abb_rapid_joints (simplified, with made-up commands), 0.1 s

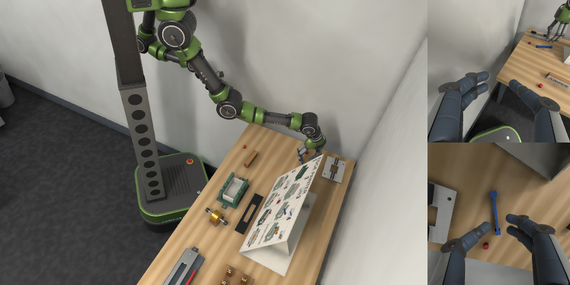R joints 26 27 61 8 -56 165, 611 -468 68, -12 3 -99, -96 23 13, 26, tips 0 -22 146, 12 21 147, -12 21 147. L joints -50 -29 123 25 -34 86, 358 -59 181, 77 -27 -57, -33 -94 0, 34, tips 0 26 145, 12 -25 147, -12 -25 147. Torso joints 707. Base. Camera -84 -1281 1229, 19 65 -74, 96 -27 1
T_ROB_R: MoveAbsJ [25.9,26.7,61.1,8.0,-55.8,165.3], v10, fine, tool0;
T_ROB_R: g_MoveTo 25.6;
T_ROB_R: Set_thumb [0.0,-22.1,145.6];
T_ROB_R: Set_index [11.5,20.6,146.8];
T_ROB_R: Set_middle [-11.5,20.6,146.7];
T_ROB_L: MoveAbsJ [-50.1,-28.6,122.8,24.9,-33.6,86.2], v10, fine, tool0;
T_ROB_L: g_MoveTo 34.1;
T_ROB_L: Set_thumb [0.0,26.2,145.5];
T_ROB_L: Set_index [11.5,-25.1,146.6];
T_ROB_L: Set_middle [-11.5,-25.0,146.6];
Set_torso [706.8];
Set_base [0.0,0.0,0.0];

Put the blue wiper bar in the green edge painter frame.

T_ROB_R: MoveAbsJ [25.7,27.7,54.1,8.6,-49.8,164.3], v300, fine, tool0;
T_ROB_R: g_MoveTo 25.7;
T_ROB_R: Set_thumb [0.0,-22.2,145.9];
T_ROB_R: Set_index [11.5,20.9,146.9];
T_ROB_R: Set_middle [-11.5,21.4,146.8];
T_ROB_L: g_MoveTo 34.3;
T_ROB_L: Set_thumb [0.0,26.4,145.5];
T_ROB_L: Set_index [11.5,-25.4,146.6];
T_ROB_L: Set_middle [-11.5,-25.4,146.6];
Set_base [0.1,0.0,0.0];
